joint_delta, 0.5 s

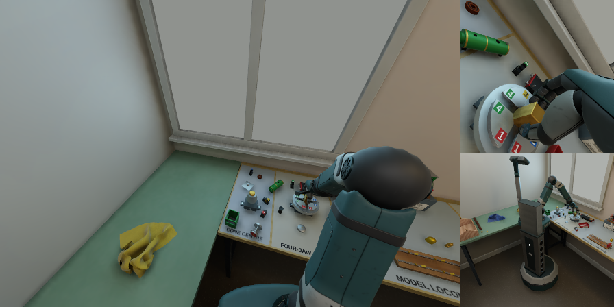R joints 29 20 125 -3 -15, 505 -239 94, -3 -16 -99, 95 -30 1, 34, tips 16 21 124, 25 70 125, 7 70 125. Torso joints 618. Base. Camera 27 171 744, 80 -2 -61, -3 -100 0

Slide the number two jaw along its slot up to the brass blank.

R498482494526499501t499501500i499501500m500501500 B500500500
